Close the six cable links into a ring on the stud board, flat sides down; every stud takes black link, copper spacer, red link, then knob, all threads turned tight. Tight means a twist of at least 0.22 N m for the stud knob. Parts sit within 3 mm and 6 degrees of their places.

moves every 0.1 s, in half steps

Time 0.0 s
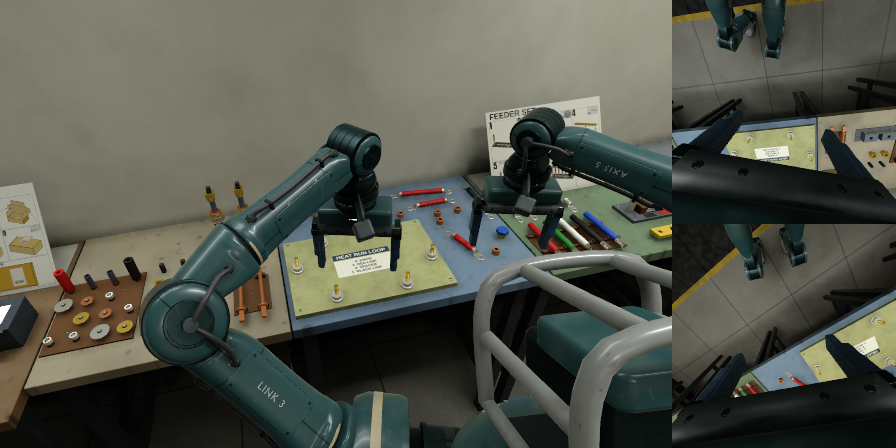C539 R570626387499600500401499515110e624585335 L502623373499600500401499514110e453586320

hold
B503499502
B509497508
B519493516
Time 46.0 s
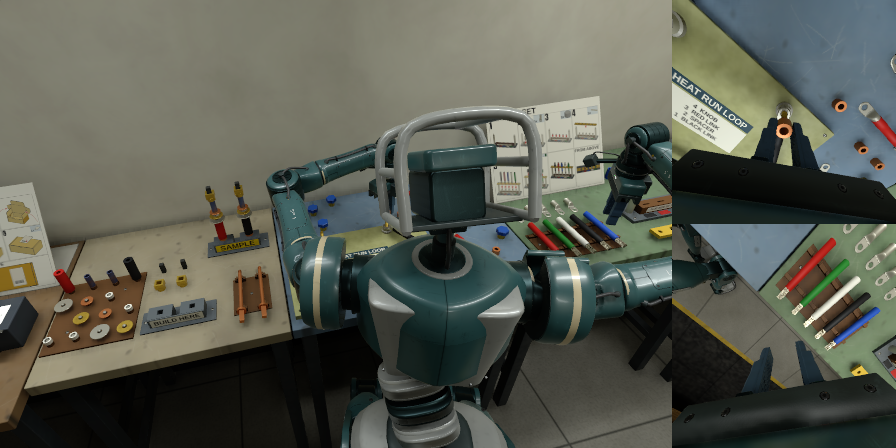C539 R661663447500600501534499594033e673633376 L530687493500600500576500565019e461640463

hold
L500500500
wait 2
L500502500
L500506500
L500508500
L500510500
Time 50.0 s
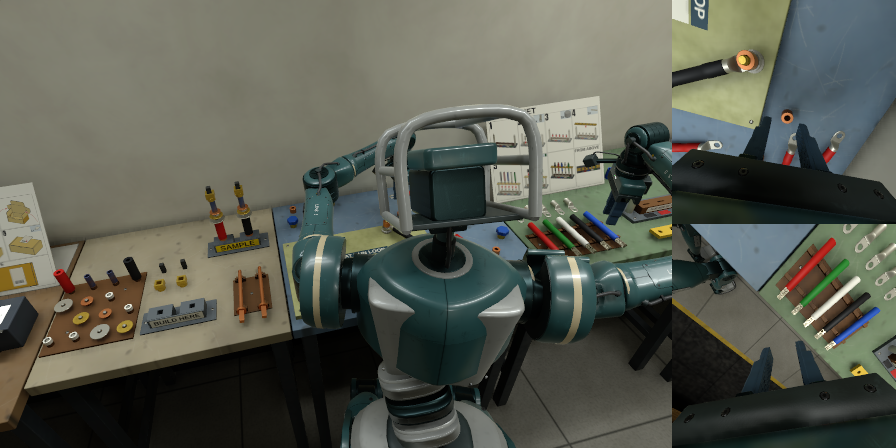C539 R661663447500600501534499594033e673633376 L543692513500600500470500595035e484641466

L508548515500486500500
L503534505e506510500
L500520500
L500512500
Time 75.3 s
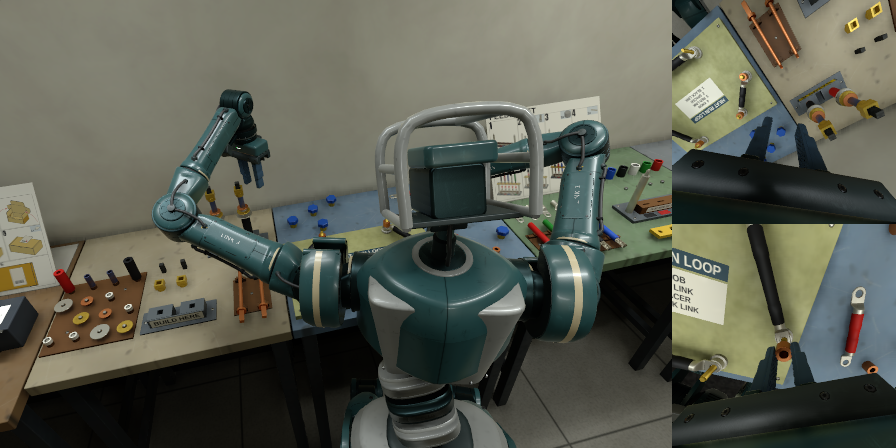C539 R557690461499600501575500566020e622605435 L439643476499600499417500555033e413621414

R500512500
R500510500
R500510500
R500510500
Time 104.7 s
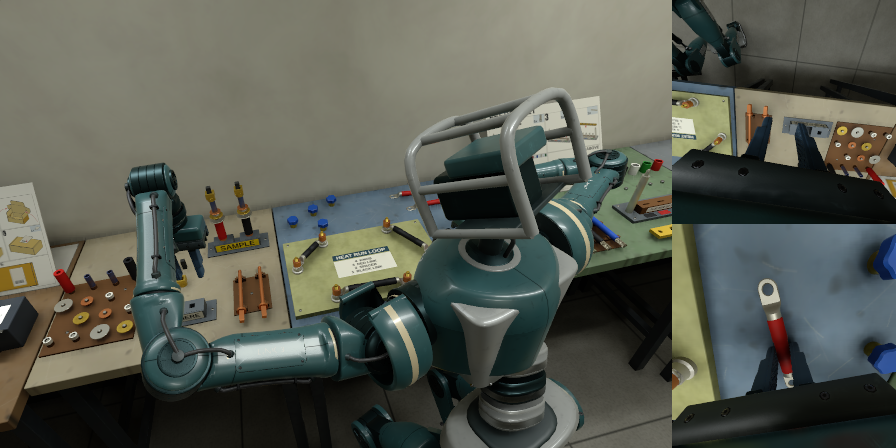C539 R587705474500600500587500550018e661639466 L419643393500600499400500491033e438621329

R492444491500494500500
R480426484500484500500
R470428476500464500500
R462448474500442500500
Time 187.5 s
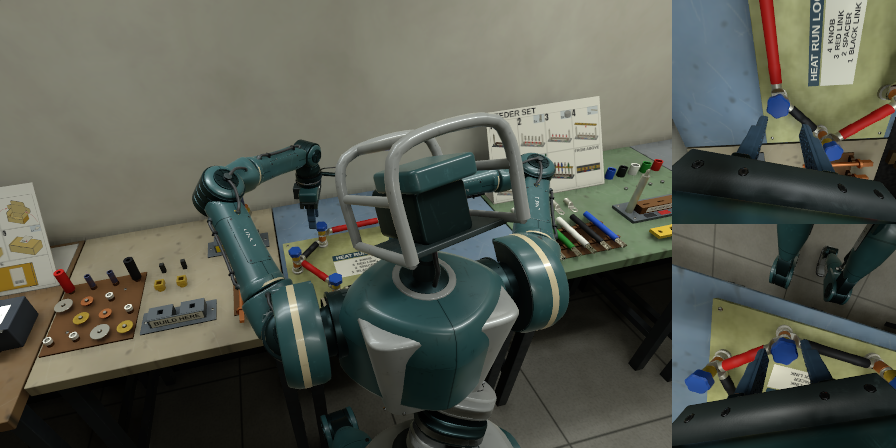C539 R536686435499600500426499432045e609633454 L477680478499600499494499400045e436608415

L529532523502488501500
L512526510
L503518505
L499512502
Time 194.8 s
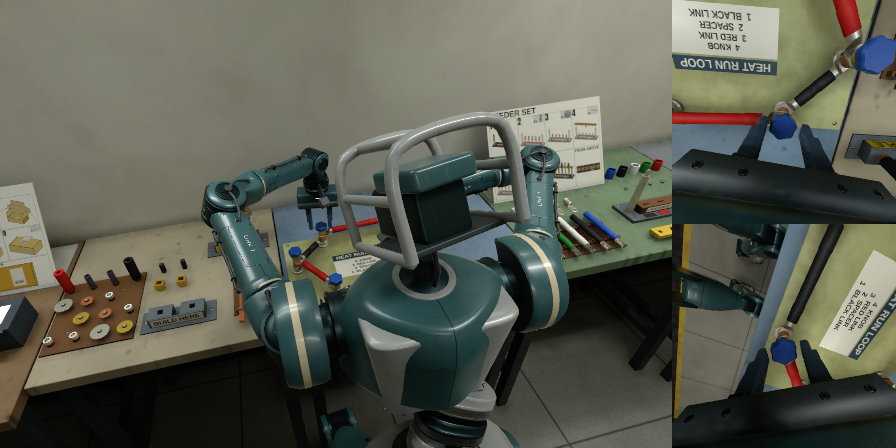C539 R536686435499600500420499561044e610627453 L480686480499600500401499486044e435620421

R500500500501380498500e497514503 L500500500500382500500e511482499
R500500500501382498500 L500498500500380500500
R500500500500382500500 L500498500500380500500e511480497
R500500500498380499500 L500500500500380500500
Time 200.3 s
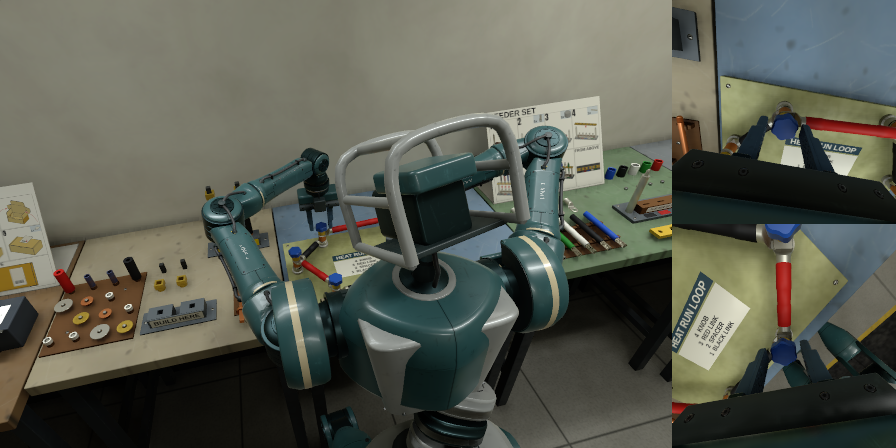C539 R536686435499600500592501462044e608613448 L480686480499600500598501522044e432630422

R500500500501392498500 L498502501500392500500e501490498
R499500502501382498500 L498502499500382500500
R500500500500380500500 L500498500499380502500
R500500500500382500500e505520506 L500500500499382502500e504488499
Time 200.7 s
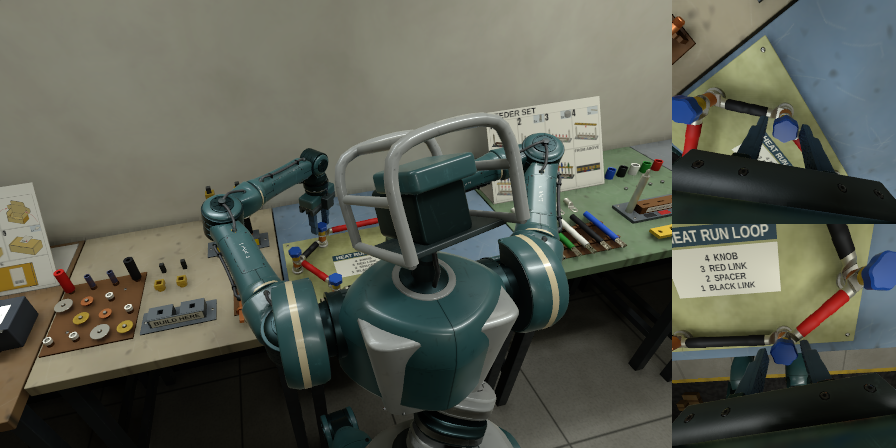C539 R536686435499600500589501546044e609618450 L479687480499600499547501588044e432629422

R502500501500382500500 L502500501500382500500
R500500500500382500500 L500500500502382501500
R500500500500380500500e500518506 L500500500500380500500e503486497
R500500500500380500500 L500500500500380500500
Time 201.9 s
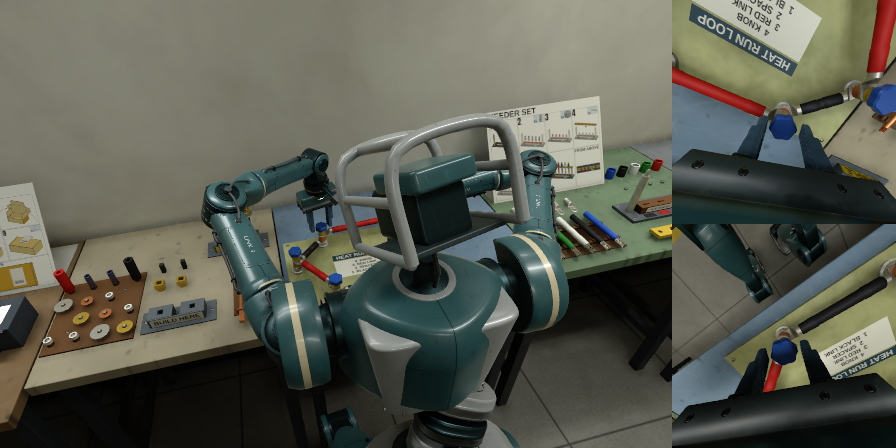C539 R536686435499600500400499506044e609630454 L480687480500600500415499447044e435620420

R500500500500382500500 L500500500500380500500
R500500500500380500500 L500498500500380500500e509480497
R500500500501380498500 L500500500500382500500
R500500500501382498500 L500500500500382500500e513478498
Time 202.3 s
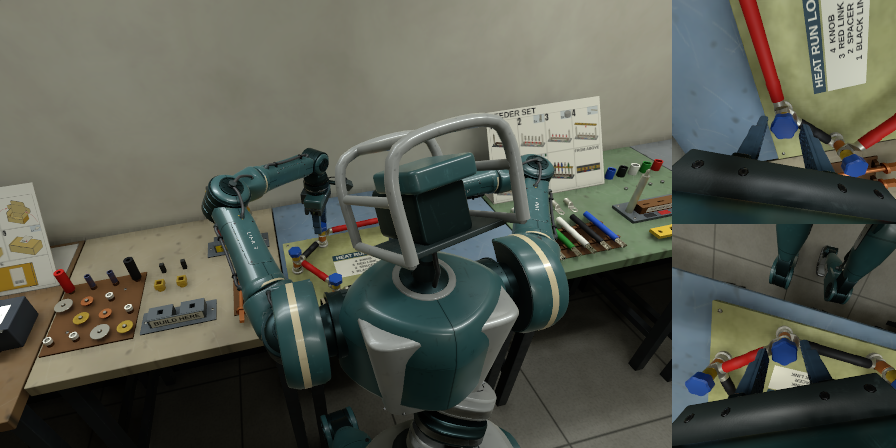C539 R536686435499600500431499427044e609634454 L480687480499600500486499401044e437616420

R500500500500380500500 L500500500500380500500
R500500500498380499500e498510501 L500498500500382500500
R500500500500412500500 L500500500500412500500
R500500500500458500500 L500500500500458500500
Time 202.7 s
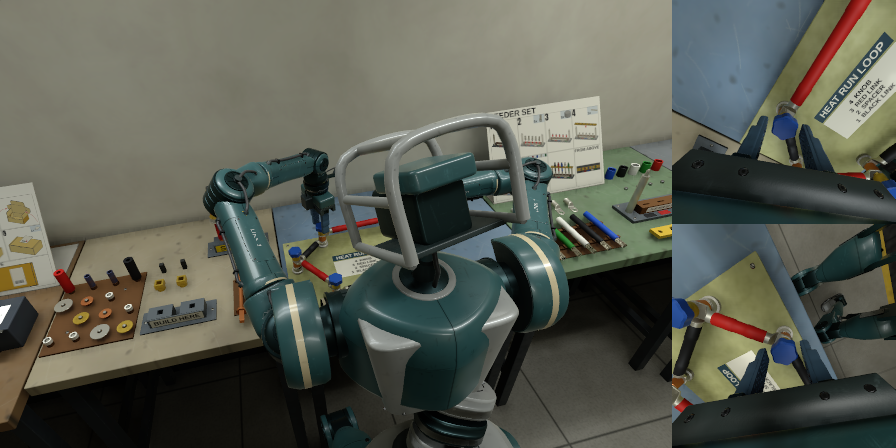C539 R536686435499600500496500400044e609636455 L479687480499600499555500416044e440612419

hold
hold
R500500500500502500478 L500500500500500500478
hold
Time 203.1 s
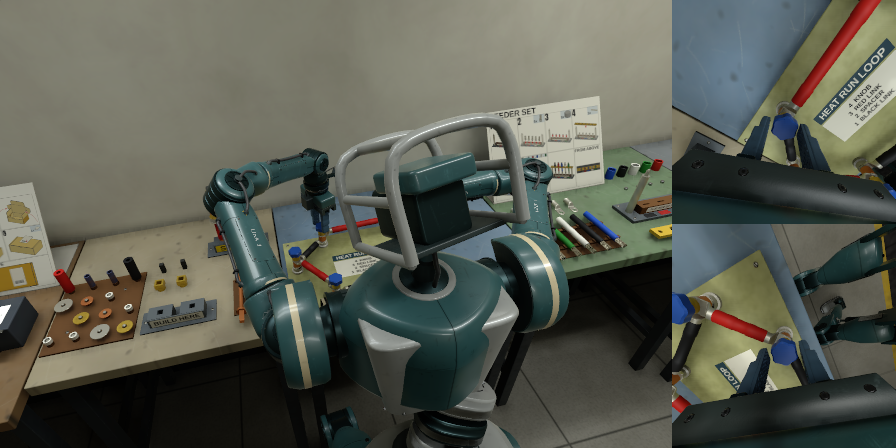C539 R536686435499600499498499400037e609636455 L480687480500600499556500417035e440612419

hold
hold
hold
R499500502500530500500 L499500502500530500500
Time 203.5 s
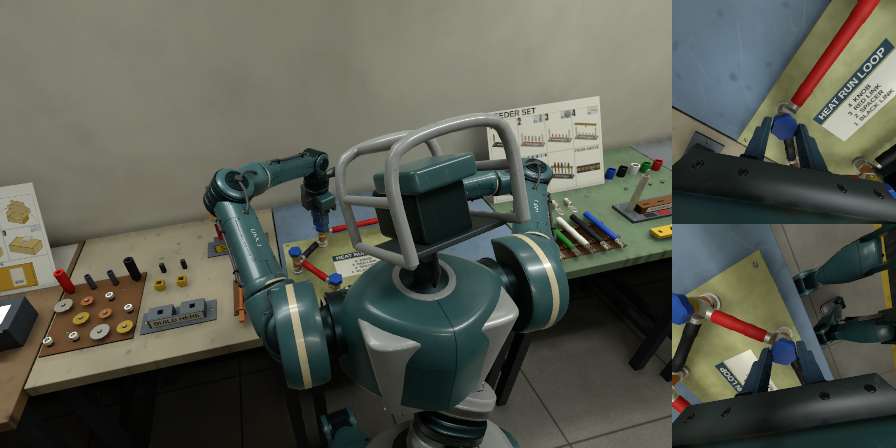C539 R536686434499600499495499400034e609636455 L480687480500600499554500416034e440612419

R499500502500574500500 L500500500500574500500e494508500
R499500502500604500500 L500500500500604500500
R499500502500616500500e501480496 L500500500500612500500
R499500502500618500500 L500502500500614500500
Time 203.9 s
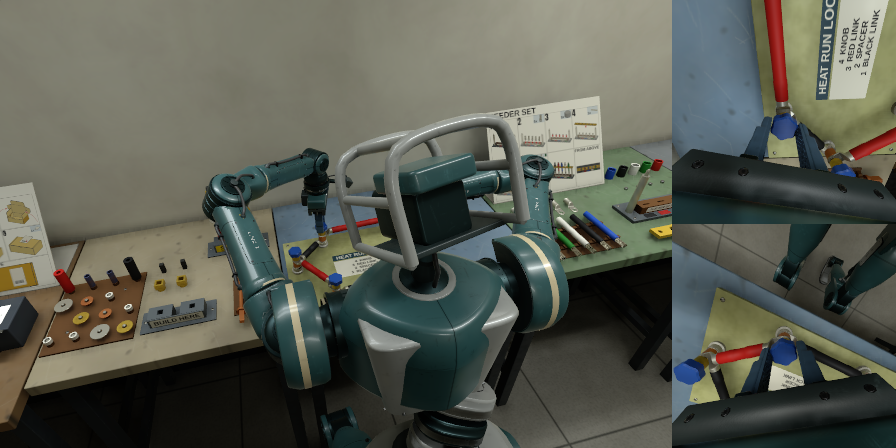C539 R536686434499600499429499430034e609634454 L480687480499600499483499401034e438616420

R499500502500616500500 L500502500500614500500e489516501
R499500502500616500500 L500502500500614500500
R499500502500616500500 L501502498500612500500e491514502
R501500502500618500500 L501502498500612500500
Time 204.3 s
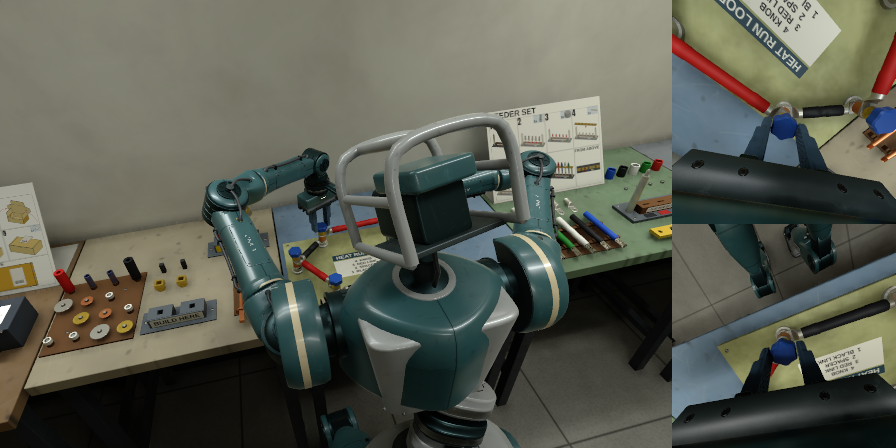C539 R536686434499600499400499506034e609631454 L480687480499600500416499446034e436619421

R501500502502618501500 L499502498498614499500e492514500
R501500502502618501500e502480494 L499502498498614499500
R501500502500616500500 L499502498498614499500
R501500502500616500500 L499502498498614499500
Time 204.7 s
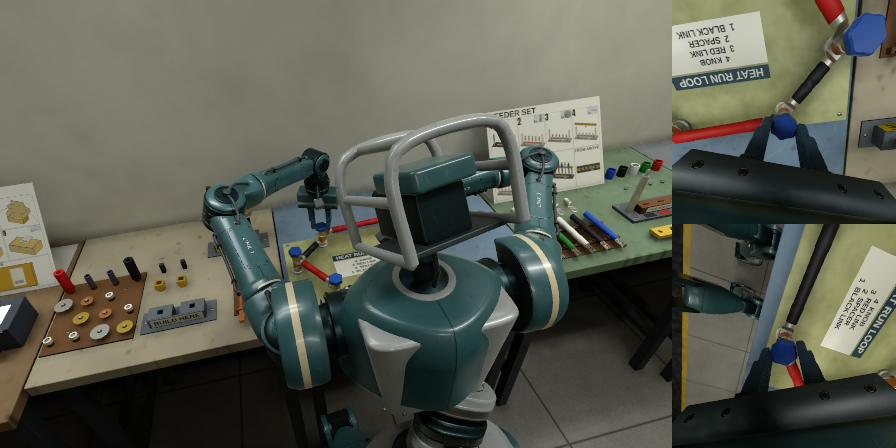C539 R536686434499600499438500579034e609628453 L480687480499600500404499526034e435622421

R501500502502618501500e500478494 L497502497498614499500e494512500
R501500502501618498500 L497502497498614499500
R502500501501616498500 L497502497498612499500
R502500501501616498500 L497502497498612499500e496510501
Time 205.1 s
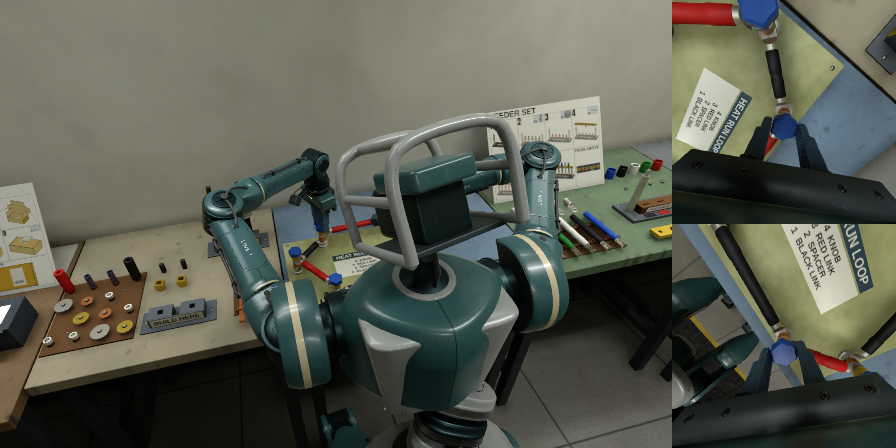C539 R536686435499600499519501598034e609624452 L480687480500600500454499589034e433626421

R502500501500618500500 L497502497498612501500
R502500501500618500500e498474491 L496502499498614501500
R502500501500616500500 L496502499498614501500
R502500501500616500500 L496502499498614501500e499510502
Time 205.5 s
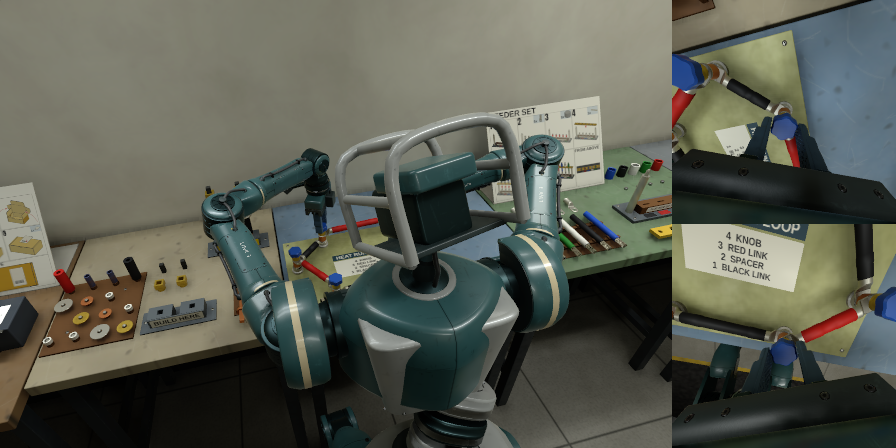C539 R536686435499600499586501551034e609619451 L480687480500600500535500594034e433628422

R500500500500616500500 L496502499498612501500
R500500500500588500500 L496502499498584501500
R500500500500542500500 L496502499498540501500
hold
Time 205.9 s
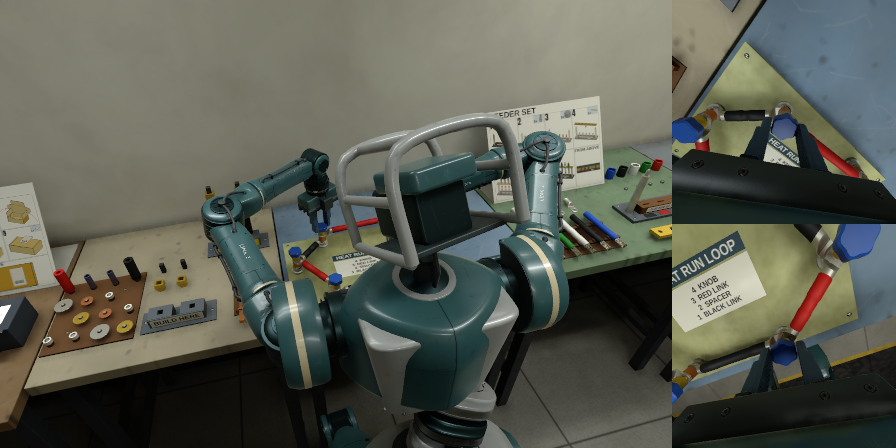C539 R536686435499600500600501503034e609617450 L480687480500600500575500566034e432630422

hold
R500500500500500500510 L496502499499500502510
hold
hold
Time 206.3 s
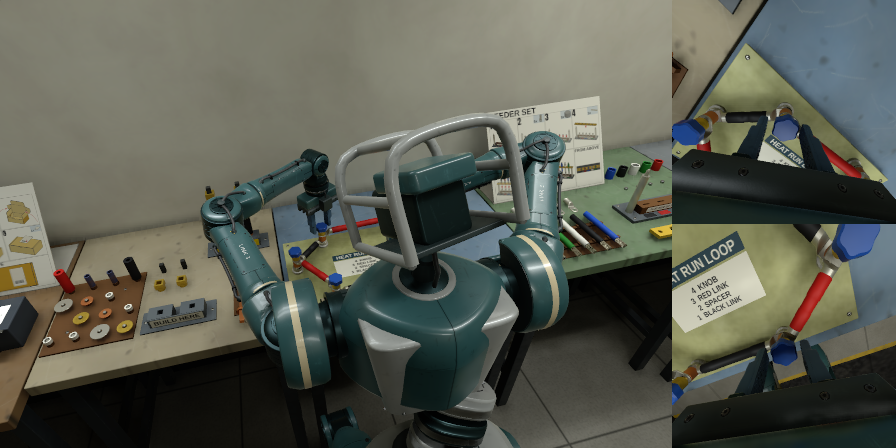C539 R536686435499600500600501503044e609617450 L480687480499600500575501566044e432630422

hold
R500500500500488500500 L502500501500488500500
R500500500500448500500e499504502 L500500500500448500500e504490499
R500500500500408500500 L500500500500408500500
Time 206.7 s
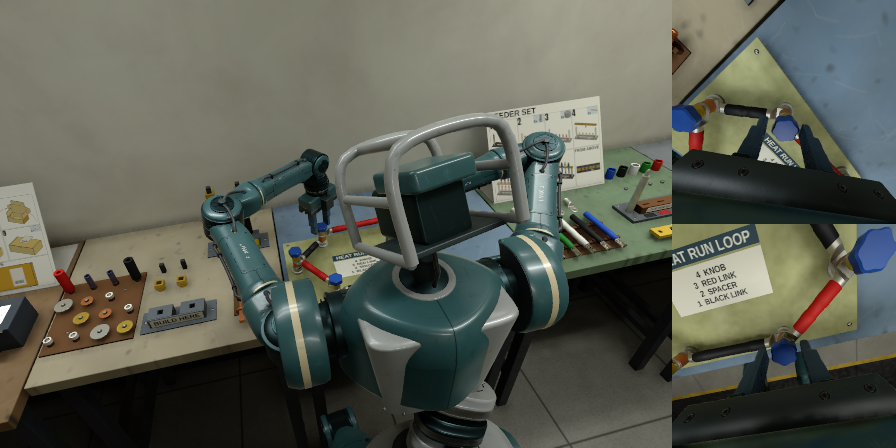C539 R536686435499600500596501528044e609617450 L480687480499600500557501582044e432629422

R500500500500390500500 L500498500500390500500
R500500500500386500500 L500500500500386500500e506488502
R500500500500386500500 L500500500500384500500
R502500501501386498500e503512505 L502500501500386500500
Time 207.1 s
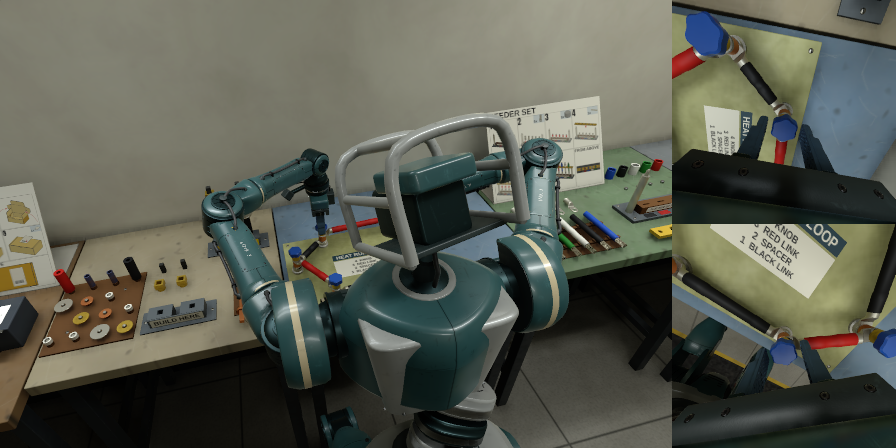C539 R536686435499600499544501590044e609622451 L480687480500600500477500597044e433627421

R500500500500386500500 L500500500500386500500e504486499
R500500500500386500500 L500500500500386500500
R500502500500386500500 L500500500500386500500
R500500500500386500500 L500500500500386500500e506486500
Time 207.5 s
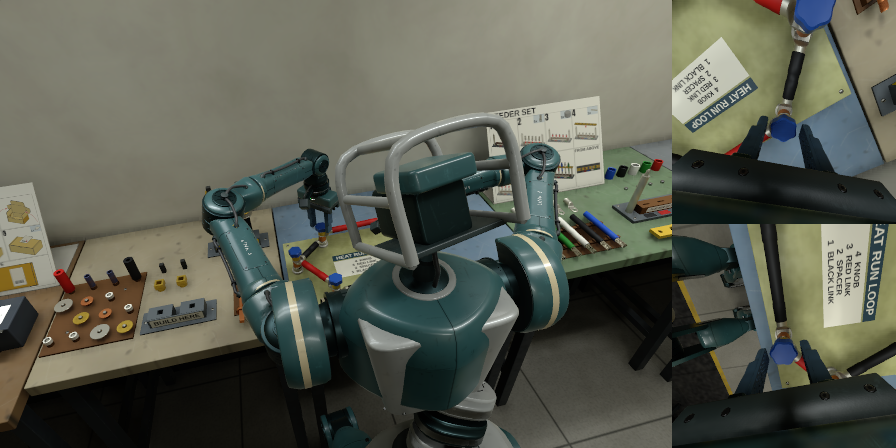C539 R536687435499600499463500593044e609625452 L480687480500600500412500548044e434625421

R500500500500386500500 L500500500500386500500
R500500500500386500500e499512504 L500498500500386500500e507482498
R500500500501386498500 L500500500500386500500
R500500500501386498500 L500498500500386500500e509482498
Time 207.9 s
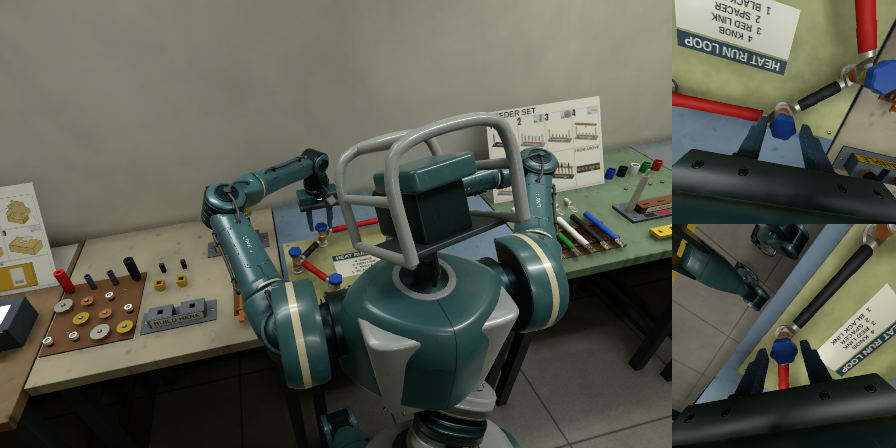C539 R536686435499600500406499535044e609629453 L480687480499600500406499467044e435621421

R500502500500386500500 L500500500500386500500
R500500500500386500500 L500500500500386500500
R500500500498386499500e499510504 L500500500500386500500e509482497
R500500500501386498500 L500500500500386500500
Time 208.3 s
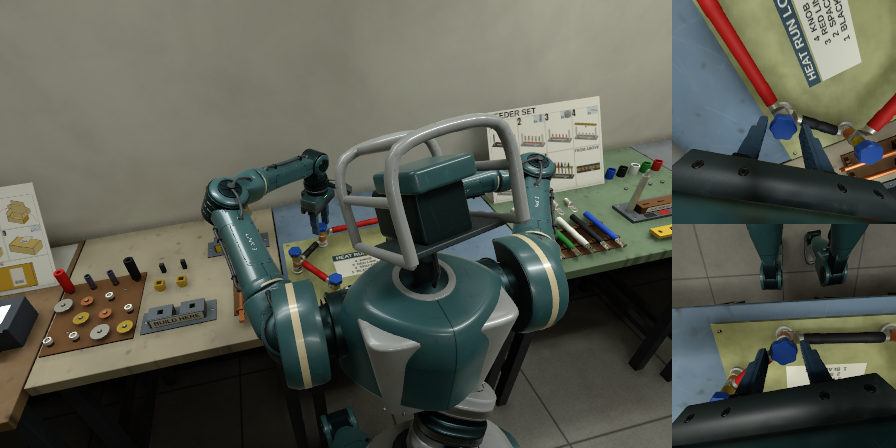C539 R536686435499600499411499454044e609632454 L480687480499600499462499408044e436618420

R500500500500386500500 L502498501500386500500
R500500500500396500500 L502500501500396500500e511482497
R499500502500436500500 L499500502500436500500
hold
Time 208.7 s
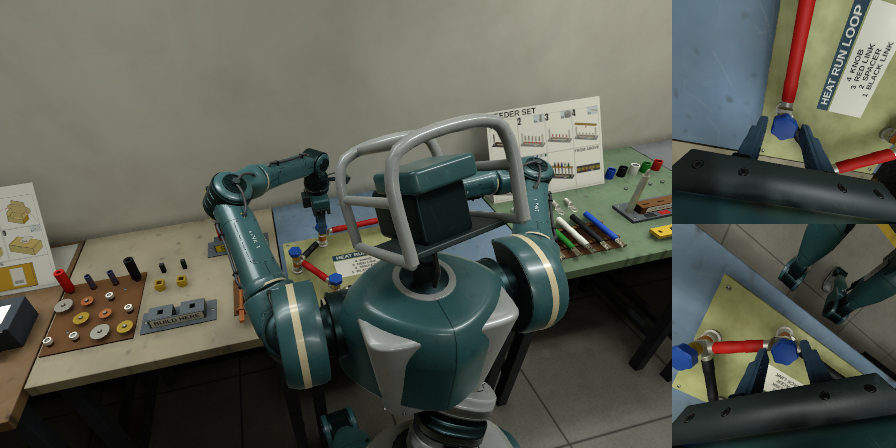C539 R536686435499600500453499412044e609635454 L480687480500600499520500402044e439614420

hold
hold
R500500500500500500478 L501500498500500500478
hold
L500500500
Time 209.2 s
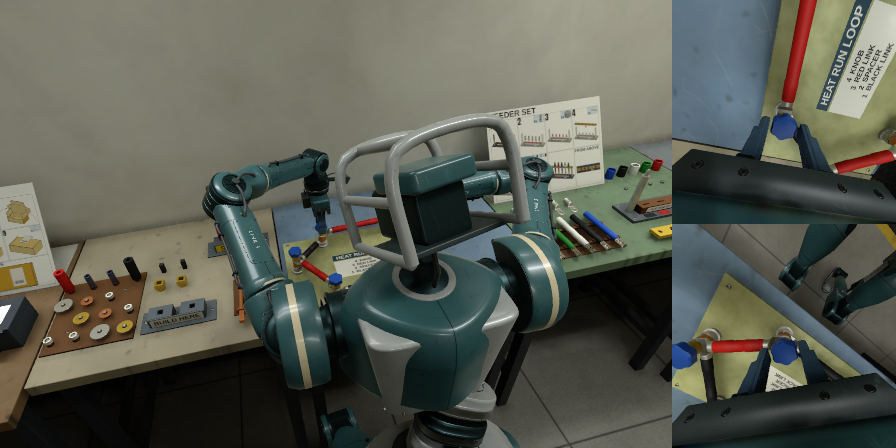C539 R536686435499600499453499412036e609635455 L480687480500600500520500402035e438614420

hold
hold
hold
R502500501501510498500 L500500500500510500500
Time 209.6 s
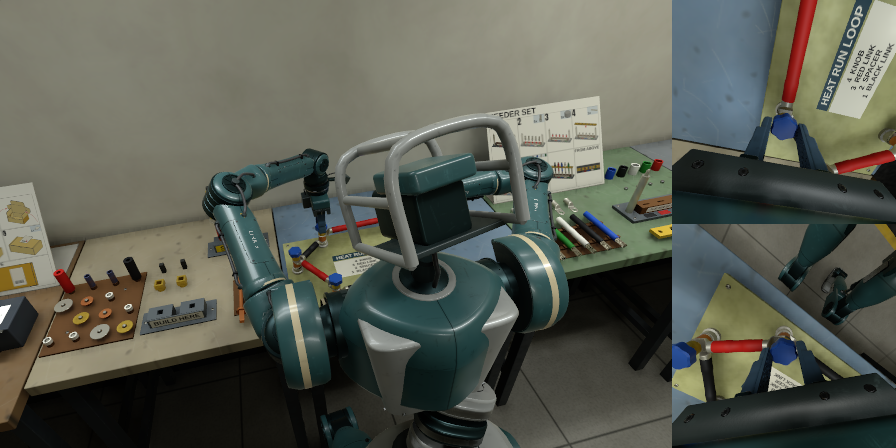C539 R536686435499600499452499412034e609635455 L480687480500600500520500402034e438614420

R502500501500550500500 L500500500500550500500
R502500501500590500500e501484496 L500500500500588500500e493514504
R502500501500610500500 L500500500500606500500
R502500501500612500500 L500502500500608500500e491516502
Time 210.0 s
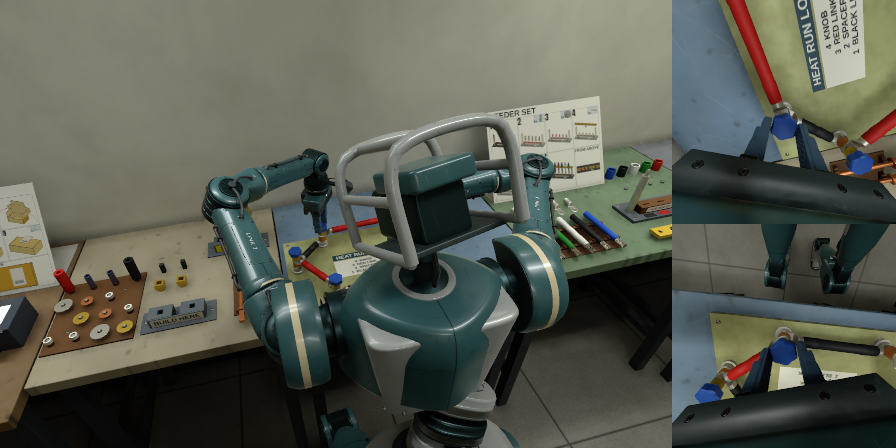C539 R536686435499600499409499458034e609633454 L480687480500600500458499409034e437617420

R502500501500612500500 L500502500500610500500
R502500501500612500500e499484496 L498502499500610500500
R500500500500612500500 L499502498500610500500
R500500500500614500500 L499502498500610500500e492512500
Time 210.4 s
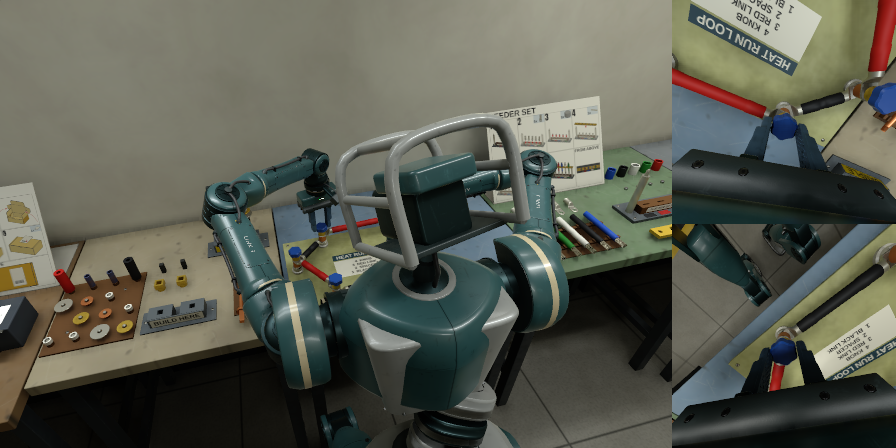C539 R536687435499600499407499537034e609630454 L480687480499600500406499467034e435621421

R500500500500612500500 L499502498500610500500
R500500500500612500500e504478495 L499502498498610499500
R500500500500612500500 L499502498498610499500
R500500500500612500500 L499502498498610499500e496510501
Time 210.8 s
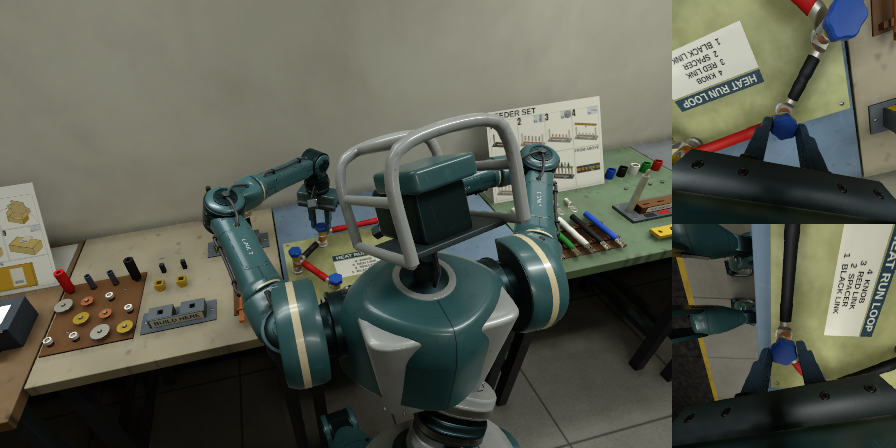C539 R536687435499600499464500593034e609626453 L480687480499600500411499545034e434624421

R500500500500612500500 L499502498498610499500
R500500500500612500500 L497502497498608499500
R500500500500612500500e500480494 L497502497498608499500e496510499
R499500502500612500500 L496502499498610499500
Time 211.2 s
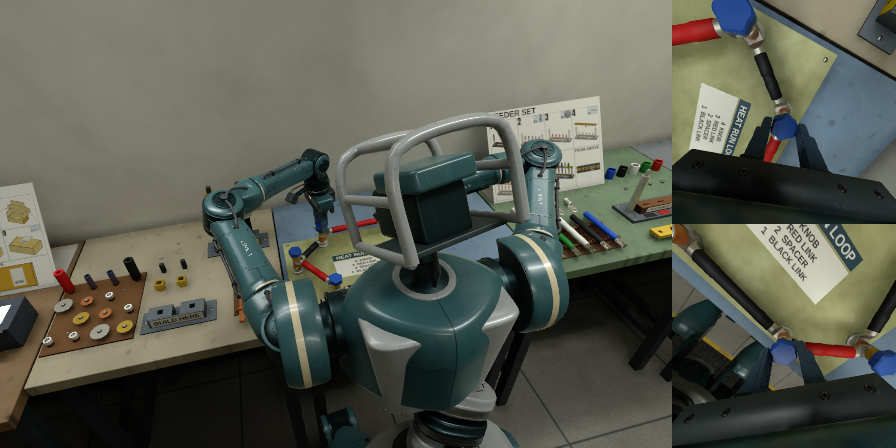C539 R536687434499600499544501590034e609623452 L480687480499600500470500596034e433626421

R499500502500610500500 L496502499498610499500
R499500502500612500500 L496502499498610499500e498510501
R499500502500612500500 L496502499498610499500
R499500502500612500500e498476491 L496502499499610502500
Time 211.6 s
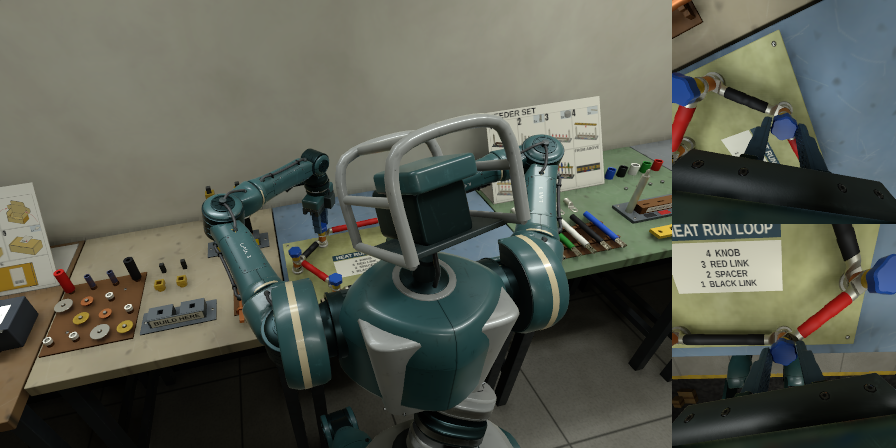C539 R536687434499600499596501530034e609619450 L480687480500600500549500587034e433629422

R499500502500612500500 L496502499499608502500
R499500502500604500500 L496502499500602500500e498508501
R499500502500580500500 L496502499500580500500
R499500502500554500500 L496502499500552500500
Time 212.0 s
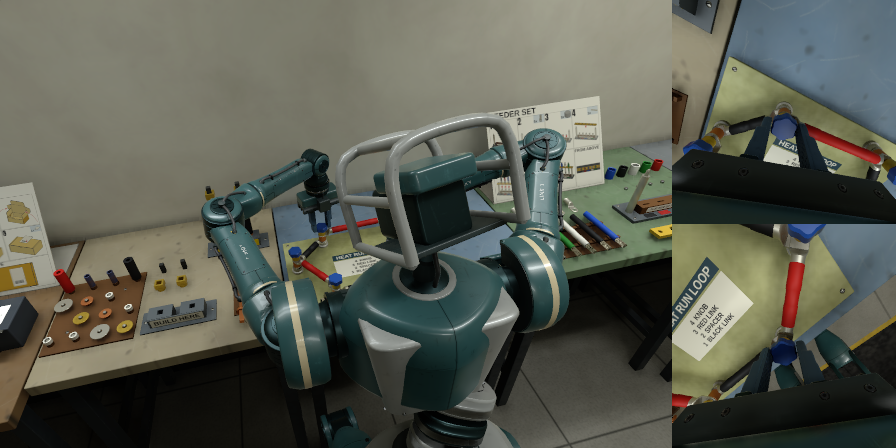C539 R536687434499600499594501465034e608615449 L480687480500600500592500540034e432631422

R501500502500526500500 L496502499499526502500
hold
hold
R499500502501528498500 L498502499499522502500
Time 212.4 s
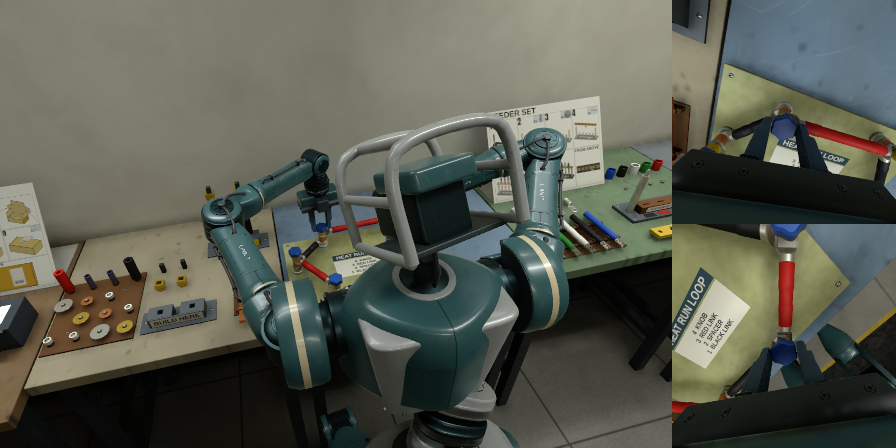C539 R536687434499600499590501456034e608614449 L480687480500600500595500532034e432631422

R499500502501552498500 L498502499499542502500e502498501
R500500500500540500500 L498502499499532502500
R500500500500516500500 L498502499498514501500
hold
